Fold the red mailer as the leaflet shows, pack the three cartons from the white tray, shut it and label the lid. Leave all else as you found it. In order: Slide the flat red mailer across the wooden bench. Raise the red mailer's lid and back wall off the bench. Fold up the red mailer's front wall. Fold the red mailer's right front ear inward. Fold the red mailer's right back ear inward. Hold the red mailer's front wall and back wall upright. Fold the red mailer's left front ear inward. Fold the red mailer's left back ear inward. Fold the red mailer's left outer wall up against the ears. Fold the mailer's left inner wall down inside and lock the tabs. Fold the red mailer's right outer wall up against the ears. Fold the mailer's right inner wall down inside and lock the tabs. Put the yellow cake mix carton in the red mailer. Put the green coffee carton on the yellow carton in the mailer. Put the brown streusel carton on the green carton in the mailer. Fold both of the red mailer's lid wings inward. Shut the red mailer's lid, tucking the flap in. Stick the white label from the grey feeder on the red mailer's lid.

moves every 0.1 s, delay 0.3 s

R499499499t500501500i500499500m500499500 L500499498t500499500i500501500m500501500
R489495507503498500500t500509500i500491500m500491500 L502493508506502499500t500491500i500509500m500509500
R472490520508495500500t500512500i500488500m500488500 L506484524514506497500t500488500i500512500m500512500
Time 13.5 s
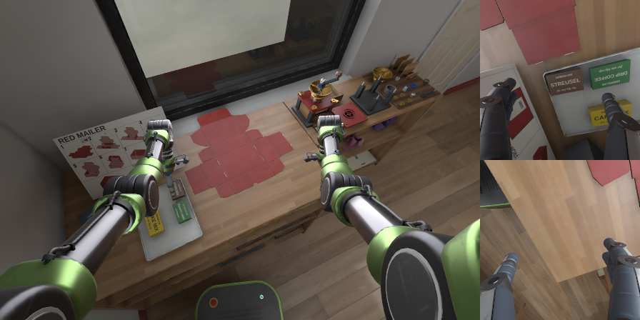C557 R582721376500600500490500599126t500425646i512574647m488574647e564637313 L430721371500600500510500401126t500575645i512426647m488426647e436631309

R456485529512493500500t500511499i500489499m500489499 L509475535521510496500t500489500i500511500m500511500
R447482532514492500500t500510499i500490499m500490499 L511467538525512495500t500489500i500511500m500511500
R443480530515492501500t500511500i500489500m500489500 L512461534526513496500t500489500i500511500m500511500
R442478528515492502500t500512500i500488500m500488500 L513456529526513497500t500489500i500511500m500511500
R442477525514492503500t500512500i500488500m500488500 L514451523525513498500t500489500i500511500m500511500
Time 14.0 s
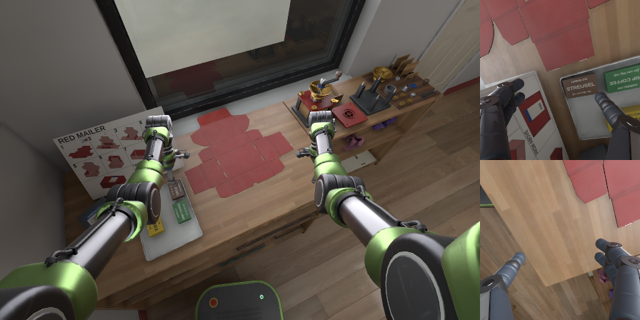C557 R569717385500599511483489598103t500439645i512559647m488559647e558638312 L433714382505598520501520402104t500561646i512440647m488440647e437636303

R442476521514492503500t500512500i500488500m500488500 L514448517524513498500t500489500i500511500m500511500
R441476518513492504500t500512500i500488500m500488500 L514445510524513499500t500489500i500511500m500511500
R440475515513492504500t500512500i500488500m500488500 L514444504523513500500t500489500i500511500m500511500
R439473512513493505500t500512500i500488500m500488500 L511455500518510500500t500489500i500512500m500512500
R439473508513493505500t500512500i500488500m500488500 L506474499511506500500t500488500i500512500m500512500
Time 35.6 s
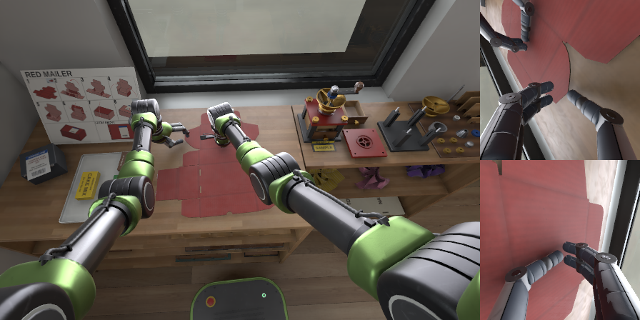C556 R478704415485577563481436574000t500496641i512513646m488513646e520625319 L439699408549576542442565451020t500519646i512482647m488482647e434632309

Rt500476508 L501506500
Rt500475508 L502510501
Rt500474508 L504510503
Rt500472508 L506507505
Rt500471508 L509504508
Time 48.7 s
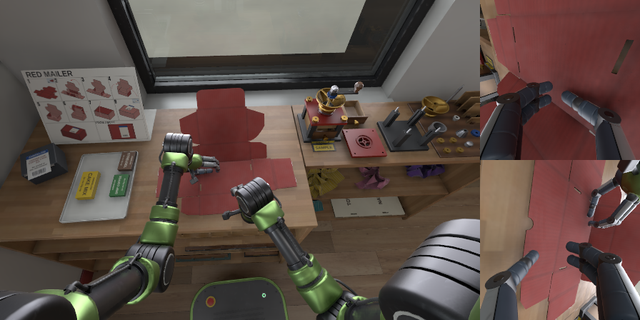C556 R494693332475575562471434569033t500467648i512518646m488518646e559659248 L472703371560577521423563492014t500511642i512480646m488480647e446654276

R474515496 Lt500536507
R488509501t500501500 Lt500537506
R496503502 Lt500538506
Lt500539506
R500501502499500500500 Lt500539505
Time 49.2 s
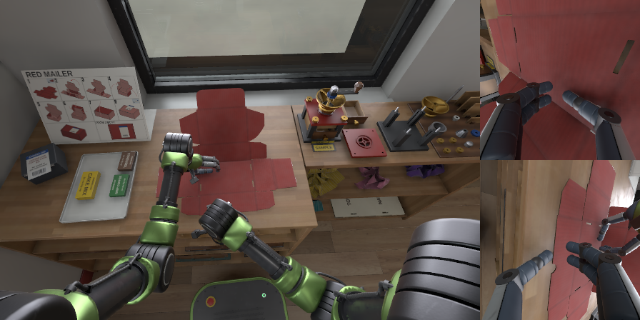C556 R478698323478576561473435571020t500480645i512518646m488518646e555660254 L472702371560577521423563492015t500513643i512480646m488480647e446654276

Lt500540505
Lt500540505
hold
hold
hold
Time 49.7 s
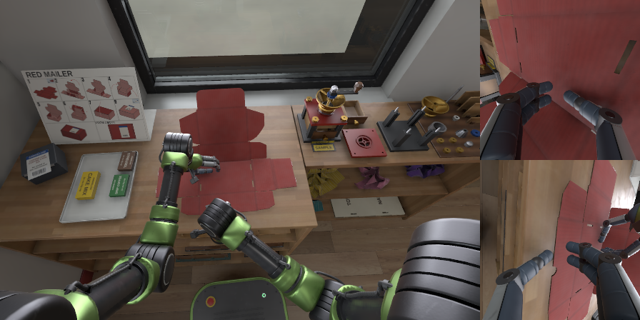C556 R477699323478577560473436572020t500480645i512518646m488518646e554660254 L472702372561577521423563492017t500514643i512480646m488480647e445654276

R499502504
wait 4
R499505504500501500500 L501515498
R498510506 L501515496
R497511508500502500500 L501515495
R498509510500502500500
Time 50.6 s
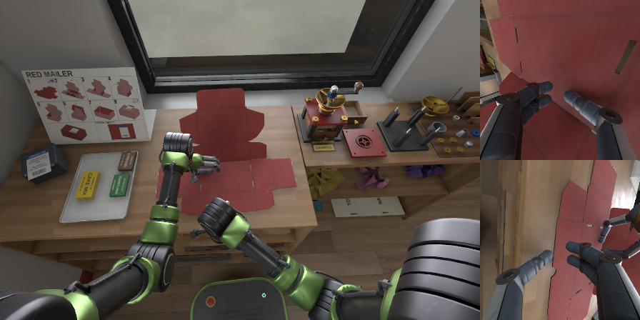C556 R477699324478577560474436572020t500480645i512518646m488518646e554660254 L472702371561577521423563492017t500514643i512480646m488480647e445654276

R498505513
R498503516
R499503518t500498501
R499502518
R499501517t500499501
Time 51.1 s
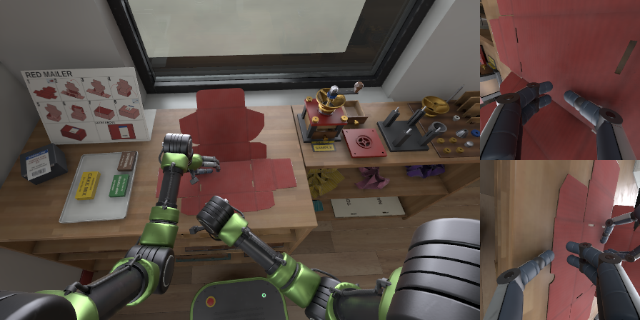C556 R476702328479577561475436572018t500483644i512518646m488518646e551660256 L472702371561576522423563492017t500515643i512480646m488480647e445654275

R500499516t500501501 L500516496
R500496514t500504501
R500493513t500507501
R500490513t500510500
R500487514t500514498
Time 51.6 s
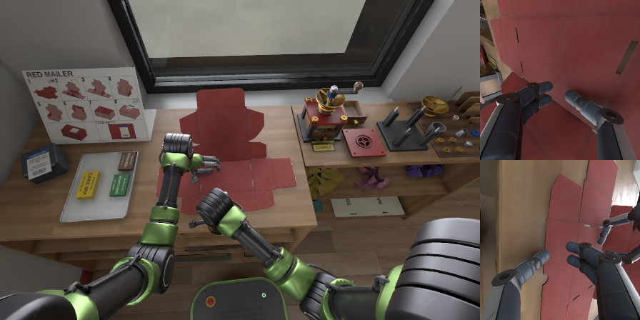C556 R476700331479578559475437574027t500473646i512518646m488518646e549660258 L473702372561576522423564493018t500516643i512480646m488480647e445654276

R500485516t500519496
R499485518t500522495
R498486520t500525494
R498487521t500527493
R498487516504500501500t500526492
